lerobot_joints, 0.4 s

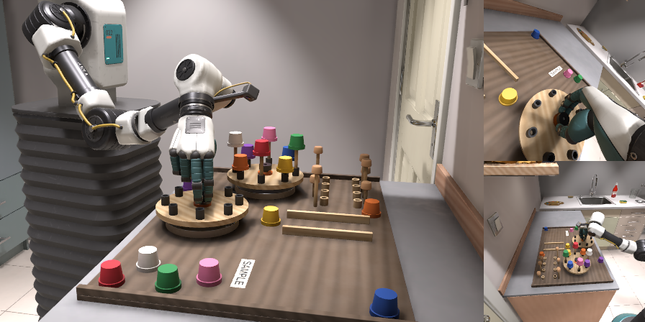R joints 41 15 76 -21 -95 54, 568 -437 68, 1 0 -100, 38 -92 1, 21, tips 14 29 124, 23 63 124, 7 66 125, -11 43 56, -22 42 51. Torso joints 365. Base. Camera 931 -1172 350, -35 90 -26, 93 37 0
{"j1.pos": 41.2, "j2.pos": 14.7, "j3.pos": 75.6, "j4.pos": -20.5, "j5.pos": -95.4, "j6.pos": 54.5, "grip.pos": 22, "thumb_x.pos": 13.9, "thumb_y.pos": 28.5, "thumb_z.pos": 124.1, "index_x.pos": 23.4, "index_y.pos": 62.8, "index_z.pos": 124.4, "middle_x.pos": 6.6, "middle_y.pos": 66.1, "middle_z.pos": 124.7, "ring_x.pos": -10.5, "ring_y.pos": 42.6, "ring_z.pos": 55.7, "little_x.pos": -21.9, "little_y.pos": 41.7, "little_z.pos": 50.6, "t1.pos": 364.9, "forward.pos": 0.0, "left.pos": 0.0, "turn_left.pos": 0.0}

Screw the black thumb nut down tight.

{"j1.pos": 46.7, "j2.pos": 12.0, "j3.pos": 65.2, "j4.pos": -28.6, "j5.pos": -100.7, "j6.pos": 69.8, "grip.pos": 6, "thumb_x.pos": 19.9, "thumb_y.pos": 38.8, "thumb_z.pos": 121.7, "index_x.pos": 22.5, "index_y.pos": 59.8, "index_z.pos": 123.6, "middle_x.pos": 5.7, "middle_y.pos": 59.8, "middle_z.pos": 122.1, "ring_x.pos": -10.8, "ring_y.pos": 42.8, "ring_z.pos": 55.3, "little_x.pos": -21.4, "little_y.pos": 41.7, "little_z.pos": 50.6, "t1.pos": 364.9, "forward.pos": 0.0, "left.pos": 0.1, "turn_left.pos": 0.0}
